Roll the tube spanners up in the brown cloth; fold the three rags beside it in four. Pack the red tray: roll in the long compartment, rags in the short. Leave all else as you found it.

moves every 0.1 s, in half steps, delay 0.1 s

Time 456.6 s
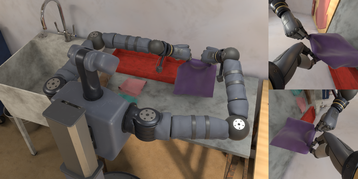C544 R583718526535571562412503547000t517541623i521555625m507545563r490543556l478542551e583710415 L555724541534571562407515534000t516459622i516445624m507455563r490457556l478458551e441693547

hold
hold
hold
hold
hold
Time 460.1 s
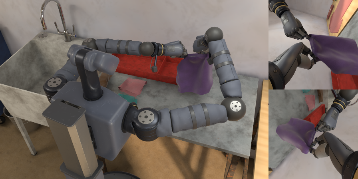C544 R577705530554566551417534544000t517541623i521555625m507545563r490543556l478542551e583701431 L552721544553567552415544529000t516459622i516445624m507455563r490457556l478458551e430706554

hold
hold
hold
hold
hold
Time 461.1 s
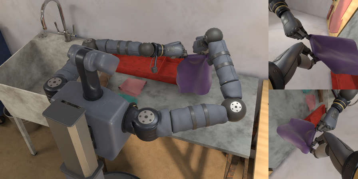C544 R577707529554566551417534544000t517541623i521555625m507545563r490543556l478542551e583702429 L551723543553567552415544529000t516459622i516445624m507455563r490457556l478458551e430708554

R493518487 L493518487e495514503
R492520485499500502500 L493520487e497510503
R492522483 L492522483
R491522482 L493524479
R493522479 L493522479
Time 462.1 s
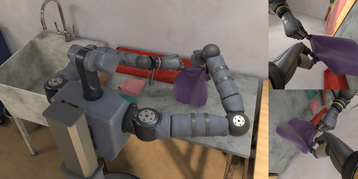C544 R573719519553567552416532544000t517541623i521555625m507545563r490543556l478542551e583707415 L548734533553567552415543530000t516459622i516445624m507455563r490457556l478458551e431717553

R508520482501500506500 L504508483503500505500
R512520481504500507500 L508506482504500507500
R514518480506500509500 L510504483504500509500
R516516480507500511500 L512504483505500511500
R518516481505500513500 L515502484507500513500
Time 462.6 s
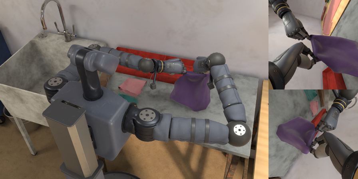C544 R577725513548569555414524546000t517541623i521555625m507545563r490543556l478542551e582709405 L550736528548569554412535532000t516459622i516445624m507455563r490457556l478458551e437714551

R520514483505500513500 L515502486507500513500
R523514484507500513500 L515500486507500513500
R521512487507500513500 L516500488507500513500
R518510488507500511500 L514500490505500511500e523474486
R509506494 L507500494e511482493
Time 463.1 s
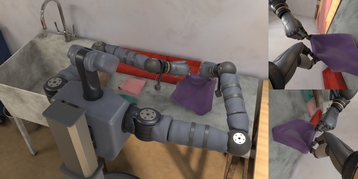C544 R582728509540570559412510547000t517541623i521555625m507545563r490543556l478542551e580710397 L554737525539570559409523534000t516459622i516445624m507455563r490457556l478458551e445707547

hold
hold
R500500500
hold
hold
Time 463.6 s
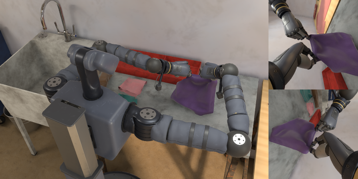C544 R582729509539570559412510547000t517541623i521555625m507545563r490543556l478542551e579710396 L554737524539571559409522534000t516459622i516445624m507455563r490457556l478458551e445706547

hold
hold
hold
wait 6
R497506495499500504500 L498502499501500504500
R494512491498500507500 L497504495499500506500
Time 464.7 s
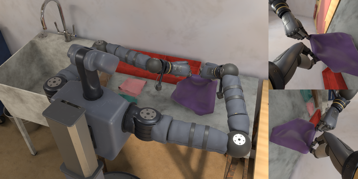C544 R582729509538571559412509547000t517541623i521555625m507545563r490543556l478542551e579710396 L554737524538571559408521534000t516459622i516445624m507455563r490457556l478458551e445706547

R493518487498502507500 L494506491498500509500
R492520485498502509500 L491508490498502509500
R492522485496500509500 L491510488496502509500
R492524485494500510500 L491512488497502511500
R490524486492502508500 L493512487495502512500
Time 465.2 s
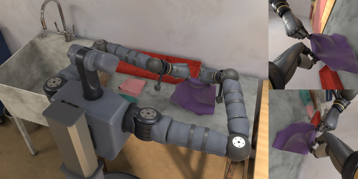C544 R580735505533576556412503547000t517541623i521555625m507545563r490543556l478542551e578710392 L552739521533575557407514535000t516459622i516445624m507455563r490457556l478458551e446704546

R492524485492502508500 L493514487492502510500
R492526483490500509500 L492514485492502510500
R492526483487500507500 L490516486490502511500
R492524485487502507500 L490516486488504509500
R493524487487502507500 L492518485488504509500
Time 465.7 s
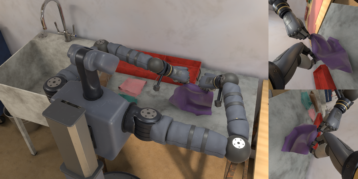C544 R578742501528583549412502548000t517541623i521555625m507545563r490543556l478542551e578710391 L550744517527582550407508536000t516459622i516445624m507455563r490457556l478458551e447704545

R493522487487500507500 L493518487490504509500
R495520487487500507500 L493516487490504509500
R495520489489502507500 L493514489487504507500
R496516493491502504500 L494514491489504505500
R497508497494500501500 L495508495495502503500
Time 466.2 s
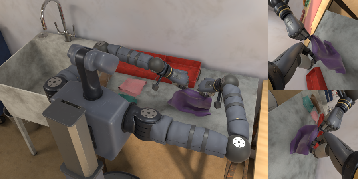C544 R576748497523590538413501549000t517541623i521555625m507545563r490543556l478542551e578711392 L547749513522589539408505539000t516459622i516445624m507455563r490457556l478458551e446707546

L498502499
hold
hold
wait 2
R496492493499500502500 L497496497499502502500
R493484487497500503500 L496494491497506505500
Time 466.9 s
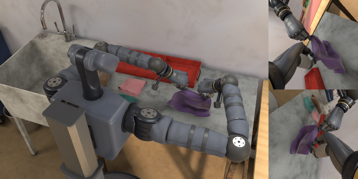C544 R575749497522590537413501549000t517541623i521555625m507545563r490543556l478542551e578710392 L547749513521590539408504540000t516459622i516445624m507455563r490457556l478458551e447707546

R492480483495502503500 L495492487495506505500
R491480480493502506500 L494492485495506505500
R489484478493502506500 L492494485494508508500
R488488476493504504500 L492496483492508508500e503490497
R486492475491504506500 L491496482492508508500
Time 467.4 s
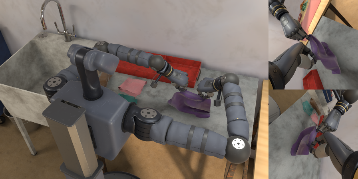C544 R573744492519593533413500550000t517541623i521555625m507545563r490543556l478542551e577710390 L546748510518592534411501545000t516459622i516445624m507455563r490457556l478458551e447706545

R488496474491504506500 L491498480491508506500
R488498474491504506500 L491500480491508506500
R488502474491504506500 L491502480492508508500e503492497
R490506474491506506500 L493502479492506508500e501484498
R490508476491506506500 L493504481491506506500e501484498
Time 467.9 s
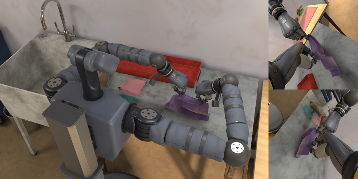C544 R569744484515596524416500554000t517541623i521555625m507545563r490543556l478542551e575709385 L543748503513596524415499552000t516459622i516445624m507455563r490457556l478458551e448704545

R489508478491504506500 L492506483493506506500e503496497
R491508482493504506500 L492504485495504503500
R496504491497502503500
L500500498498500500500
hold
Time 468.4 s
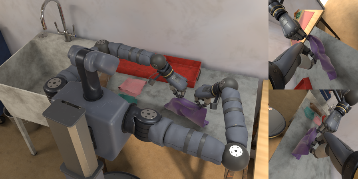C544 R567746479511598518418499557000t517541623i521555625m507545563r490543556l478542551e573709383 L541749499511598519417498555000t516459622i516445624m507455563r490457556l478458551e448704544

R500500500
hold
hold
hold
hold
hold
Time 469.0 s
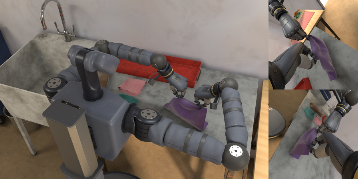C544 R567746479511598518418499557000t517541623i521555625m507545563r490543556l478542551e573709383 L541749499510598518417498555000t516459622i516445624m507455563r490457556l478458551e448704544

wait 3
R489504498495502503500 L489500498495502503500
R480506495491504504500 L479502497491506506500
R476508494489504505500 L474504496489506507500
R474510494489504507500 L474504494489506507500
R474512494489504507500 L474506494489506507500
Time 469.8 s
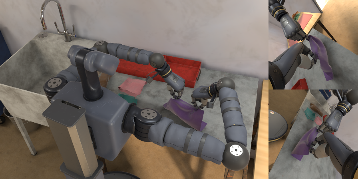C544 R562748478507599510420500560000t517541623i521555625m507545563r490543556l478542551e574709383 L536749498506599511419499559000t516459622i516445624m507455563r490457556l478458551e445707546

R475514492487504507500 L474510494489506507500
R475516492489504507500 L474512494489506507500
R475518492491504504500 L476514494489504507500
R479520489493504504500 L479516489493504506500
R480522486495504503500 L481516488495504503500
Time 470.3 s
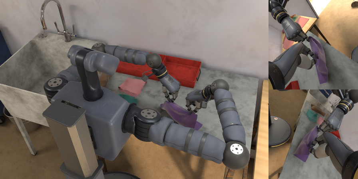C544 R556752475502600501422501562000t517541623i521555625m507545563r490543556l478542551e574709384 L530753496501600502422500562000t516459622i516445624m507455563r490457556l478458551e442711548

R484526485 L483520488497502503500
R486528485 L484526485
R486532483 L486532485
R488534484 L488536484e496510501
R494532491 L494532491
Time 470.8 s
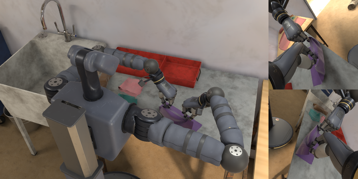C544 R551760471501600499423502563000t517541623i521555625m507545563r490543556l478542551e572708381 L526760492500600500423500563000t516459622i516445624m507455563r490457556l478458551e440715549

R500526500 L498526500
R512522514 L510522516
R521516528 L521518528
R526514533 L526514533
R526514533 L526512533
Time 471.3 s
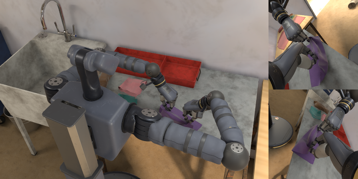C544 R555767475501600499423501563000t517541623i521555625m507545563r490543556l478542551e575709385 L529767496499600500423500563000t516459622i516445624m507455563r490457556l478458551e441720548

R524514529500500500500 L524514529
R521512528 L521514528
R521512526 L519512528
R521514526 L519512526
R520514524e512506526 L518514522
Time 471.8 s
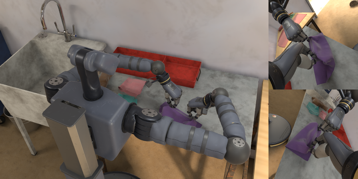C544 R561771483501600499423501563000t517541623i521555625m507545563r490543556l478542551e578713393 L535770504499600500423500563000t516459622i516445624m507455563r490457556l478458551e444723546

R518514522e510502524 L518516522
R517514520 L515516521
R515516519 L515516519
R512516518 L514516517
R512518516 L512516516
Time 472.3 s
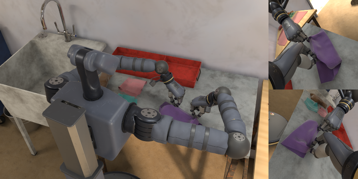C544 R566775489501600499423501563000t517541623i521555625m507545563r490543556l478542551e580715399 L540775509499600500423500563000t516459622i516445624m507455563r490457556l478458551e446726544

R511516512 L510514514
R509514510 L509514512
R506508507 L506508507
hold
L498500500
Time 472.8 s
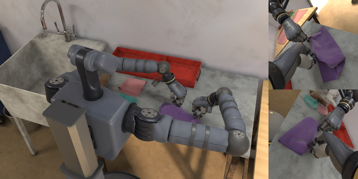C544 R568778491501600499423501563000t517541623i521555625m507545563r490543556l478542551e581716402 L542778512499600500423500563000t516459622i516445624m507455563r490457556l478458551e448728543

hold
hold
hold
R497492497500500502500 L497492497500494502500e495486505
R494484493503500503500 L494484493502486501500e492476510
R491480490503500503500 L490478492503482503500e491468513
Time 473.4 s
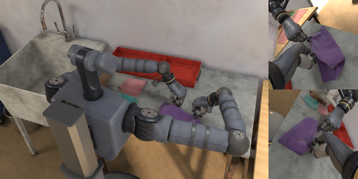C544 R567777491500600500423500563000t517541623i521555625m507545563r490543556l478542551e581716401 L542777511499600500421499561000t516459622i516445624m507455563r490457556l478458551e447725544

R489478488503500505500 L489476490503482505500e492468510
R489476488505500505500 L489474490503480505500
R489474488505500505500 L489472490503478505500
R487474489503500505500 L487472489503478505500
R487474487503500505500 L485470487503478505500
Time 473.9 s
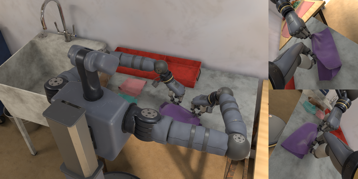C544 R564770488496600504423494563000t517541623i521555625m507545563r490543556l478542551e579714395 L539770509494600503410494544000t516459622i516445624m507455563r490457556l478458551e446716546

R485474487504500507500 L485470487502476508500
R485476487506498507500 L485470487502476508500
R485476487506500507500 L485470487502478508500
R485476487503500505500 L485470487501478506500
R485476487503500505500 L485470487501480506500
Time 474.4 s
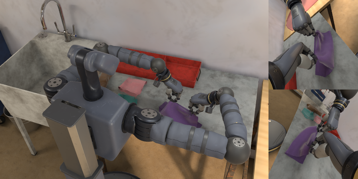C544 R560763484490599509423487563000t517541623i521555625m507545563r490543556l478542551e577712390 L534762506487599503404487523000t516459622i516445624m507455563r490457556l478458551e445707546

R483478488503500505500 L485472489502480508500
R485480487503500505500 L485474489502482508500
R485480489503500505500 L485476489499484506500
R487482491503500503500 L487478491499484506500
R488486493503500503500 L488482495501486504500
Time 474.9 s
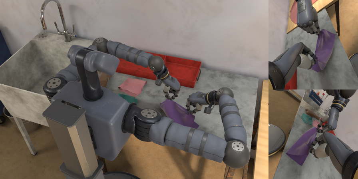C544 R555758481485598512424481562000t517541623i521555625m507545563r490543556l478542551e575710385 L530755502481598501402481505000t515459622i516445624m507455563r490457556l478458551e446700545

L493490496
R498498499 L498496499500498502500
hold
L500500502
hold
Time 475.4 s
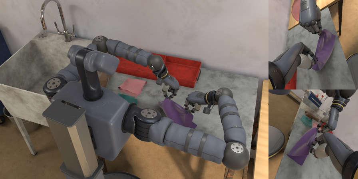C544 R554756481484598513424479562000t517541623i521555625m507545563r490543556l478542551e574710384 L529753502479598501402479501000t515459622i516445624m507455563r490457556l478458551e446698545

hold
hold
R499504506 L497506505500502500500
R497510511 L497512511
R495512514 L496514515499504502500e493506506
R495512514 L496516515499504502500e491504506
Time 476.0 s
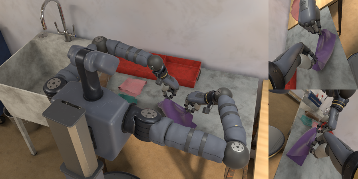C544 R553758483484598513424479562000t517541623i521555625m507545563r490543556l478542551e575710386 L528755504478598500402478503000t515459622i516445624m507455563r490457556l478458551e445699546

R497514513 L495518514500504502500
R497516515 L495520514500506502500
R498516517 L498518517500506502500
R500518516 L498520519500506502500
R502518516 L500522516500508502500
